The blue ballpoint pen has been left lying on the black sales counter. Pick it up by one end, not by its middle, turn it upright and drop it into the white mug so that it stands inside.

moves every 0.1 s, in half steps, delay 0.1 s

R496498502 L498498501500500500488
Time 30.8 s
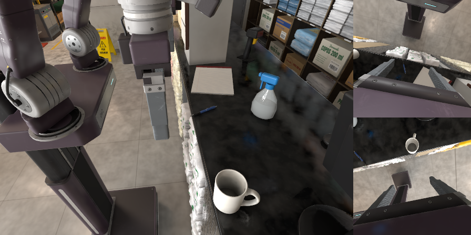C540 R494558320500600500508500400110e435491344 L496561422500600500492500600111e435493438

L505514497499496498500
L517536489501492497477
L529560481502488495500
L539580476503484492488
L545592473504482489500
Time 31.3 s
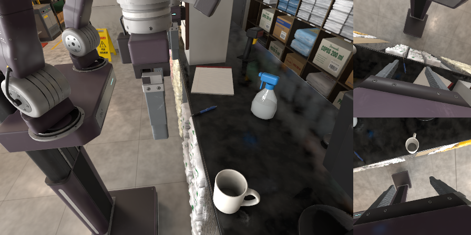C540 R494558320500600500508500400110e435491344 L501571419502600501485499599074e438495437

L545596473503480487488
L542596477501480488500
L539598480501480488488
R497498504 L536600482501480488500
L530600485501480488500
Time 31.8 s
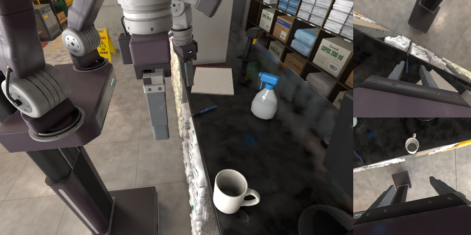C540 R494558320500600500508500400110e435491344 L513597412510599505468499595050e450503430

L523588493502484490500
L514570497502488490500
R496498502 L504542500501492493500
L499516503
hold
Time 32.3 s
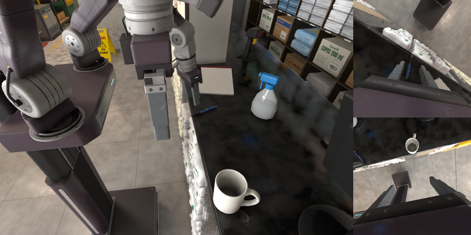C540 R494558320500600500508500400110e435491344 L517615410515599508457499590050e458512425

hold
hold
hold
L498498501
L496498502
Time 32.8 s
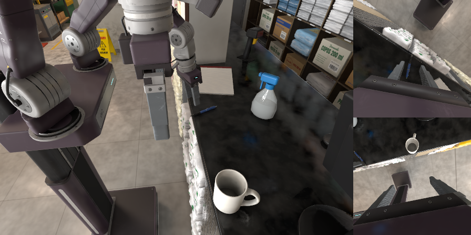C540 R494558320500600500508500400110e436491344 L518615410516598508457500590050e458512425

L496496504
hold
hold
hold
L498504501500500500496
L502522499
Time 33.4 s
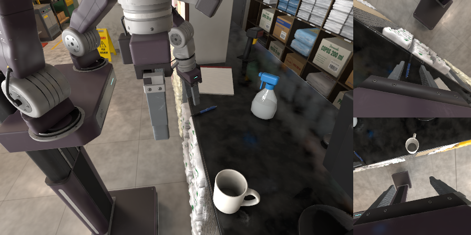C540 R494558320500600500508500400110e435491344 L517615411516598508457500590050e458511425

L505544497500500500491
L507560496
L508566498499498498495
L504556500
L501540502
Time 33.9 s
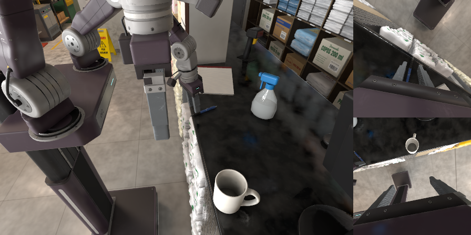C540 R494558320500600500508500400110e435491344 L519627410515598508456499590036e463519423

L499524503
L497516504
hold
hold
L499500503500500500464
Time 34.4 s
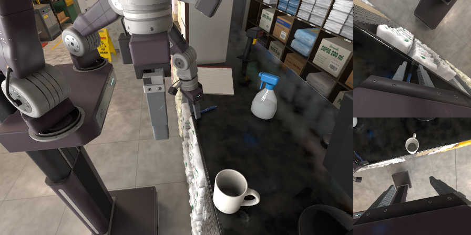C540 R494558320500600500508500400110e435491344 L520634410516598508456500590036e466523422

hold
hold
hold
hold
hold
hold
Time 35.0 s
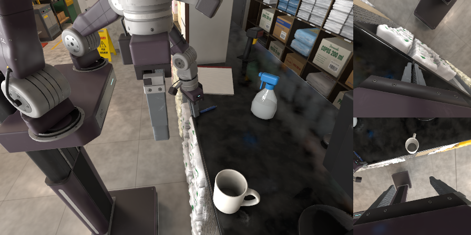C540 R494558320500600500508500400110e436491344 L520634410516598508456500590009e466523422

hold
L496478502498500501500
L498456501495498503500
L498438496486490507500
L497432490476484510500
L499430480468480512500
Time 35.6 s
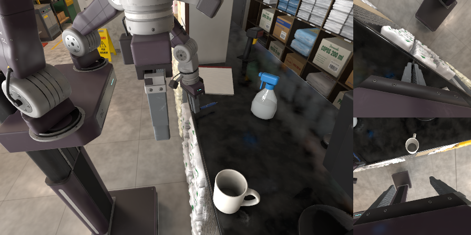C540 R494558320500600500508500400110e435491344 L520626409514599504453503588009e464519424

L503432470466480513500
L504436460467480514500
L505438453468480512500
L505442444468480512500
L505444439466480513500
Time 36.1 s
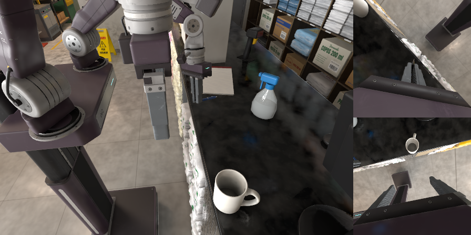C540 R494558320500600500508500400110e436491344 L521609401505597478437520575009e463514431

L506448432466480513500
L507450429466480513500
L509452424466478513500
L509454419466478513500
L510460417468480512500
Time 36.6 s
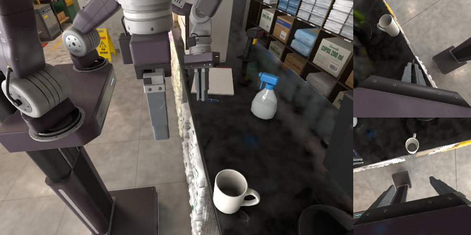C540 R494558320500600500508500400110e435491344 L523596383501588452422531554009e464516431

L509462415468480512500
L509464415465478511500
L509466415465478511500
L510468417467478510500
L510470419468478512500
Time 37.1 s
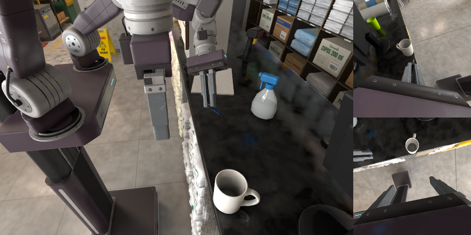C540 R494558320500600500508500400110e435491344 L526586360503571429410533529009e466520427

L511474420466480513500
L510476423465478511500
L508480427467478510500
L506482432468478512500
L504484437468480512500
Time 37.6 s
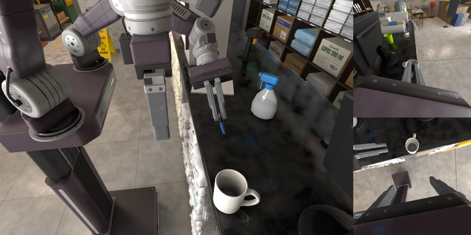C540 R494558320500600500508500400110e435491344 L529580339511548413404527503009e466524421

L505484444468478512500
L507488452468478512500
L504492460466478513500
L503494470466478513500
L502496477468478512500
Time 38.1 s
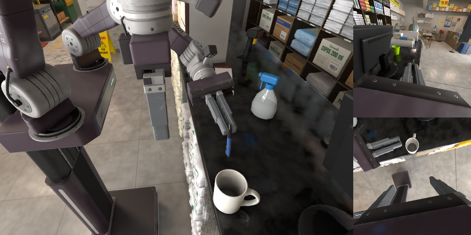C540 R494558320500600500508500400110e435491344 L531576324524524406403513479009e466528415

L500496487475482508500
L498498496481486507500
L496498502488494504500
hold
hold
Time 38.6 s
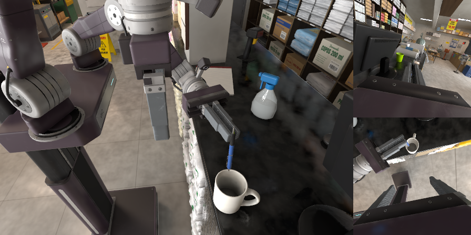C540 R494558320500600500508500400110e435491344 L532576321536507407407500464009e465531411

hold
hold
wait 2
L494498501
hold
L496496502
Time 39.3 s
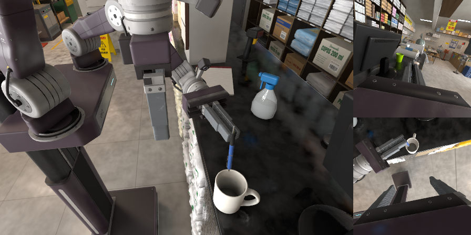C540 R494558320500600500508500400110e435491344 L532576321535507407407500464009e465531411

hold
hold
hold
L497518499
L498542496
L500560496
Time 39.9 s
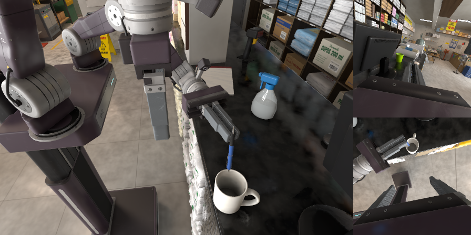C540 R494558320500600500508500400110e435491344 L532577320535507407407500465009e465532410

L499566498
L498572501500498500500
L498570501
L496558502
L495546503
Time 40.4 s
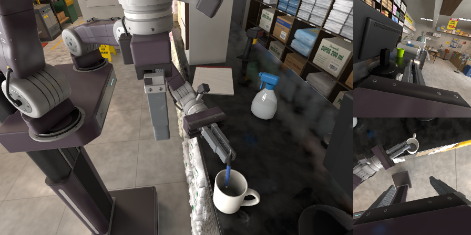C540 R494558320500600500508500400110e435491344 L532595319536507407407500464009e468546408

L496532502
L497520504
L497510504
hold
hold
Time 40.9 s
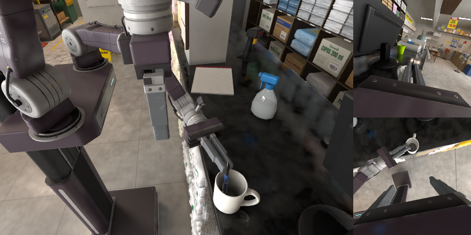C540 R494558320500600500508500400110e435491344 L532604319536507407407500464009e469553407

hold
L496496502500500500540
L496496502500500500540
L496498502500500500540
L498498501500500500540
L499498503500500500540
L497498504500500500540
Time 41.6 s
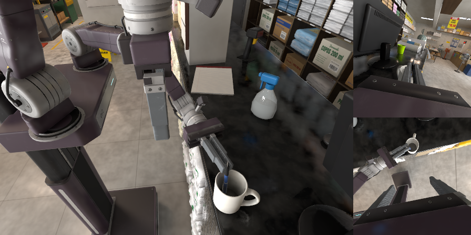C540 R494558320500600500508500400110e435491344 L532604319536507407407500464009e469553407

L497498504500500500525
hold
L494494510
L488490524
L481480543
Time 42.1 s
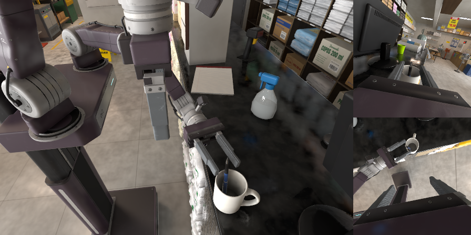C540 R494558320500600500508500400110e435491344 L532603320536508407407500464051e469553407

L474472560
L472464568
L471456571
L473456561
L479460547
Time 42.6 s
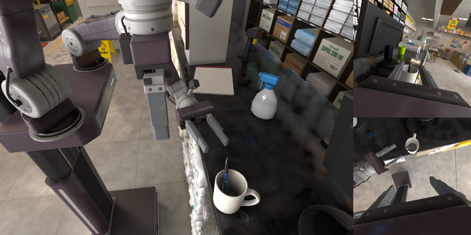C540 R494558320500600500508500400110e435491344 L526596334537508407407500463051e470538414

L487472531
L492486515
hold
hold
hold
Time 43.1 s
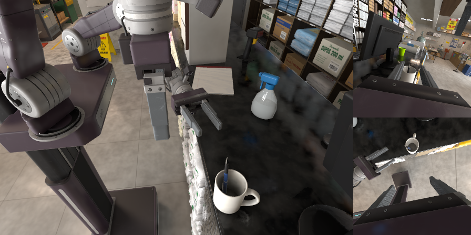C540 R494558320500600500508500400110e436491344 L523591341536508407407500464051e469531418

hold
hold
L497496504
hold
hold
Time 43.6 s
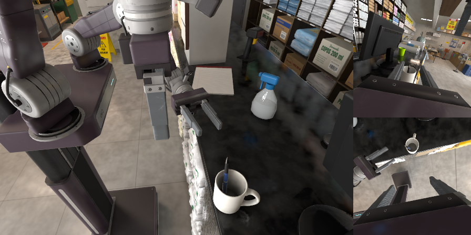C540 R494558320500600500508500400110e435491344 L523591341536508407407500464051e469531418

hold
hold
hold
hold
hold
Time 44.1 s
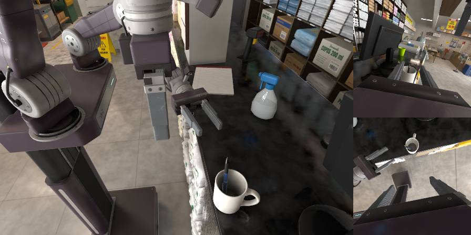C540 R494558320500600500508500400110e435491344 L523591341536508407407500464051e469531419

hold
hold
hold
hold
hold
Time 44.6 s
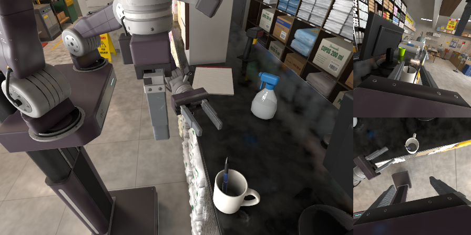C540 R494558320500600500508500400110e435491344 L523591341536508407407500464051e469531419

done
